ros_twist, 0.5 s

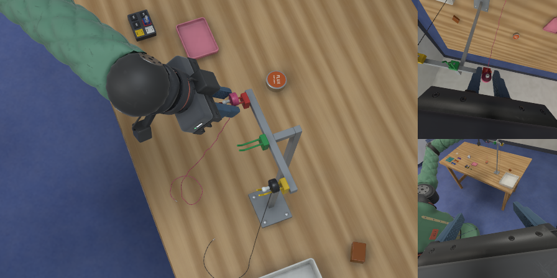R 544 -56 1442, 0 78 -63, 99 7 9, 110. L 583 816 1208, 41 55 -73, -80 60 0, 25. Camera 796 347 2217, -18 36 -91, 85 52 3

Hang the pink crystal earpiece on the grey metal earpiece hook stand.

right_twist: {linear: {x: -0.001, y: -0.001, z: 0.000}, angular: {x: 0.00, y: 0.00, z: 0.00}}
right_gripper: {position: 0.110}
left_twist: {linear: {x: -0.006, y: -0.008, z: 0.010}, angular: {x: 0.00, y: 0.00, z: 0.00}}
left_gripper: {position: 0.042}
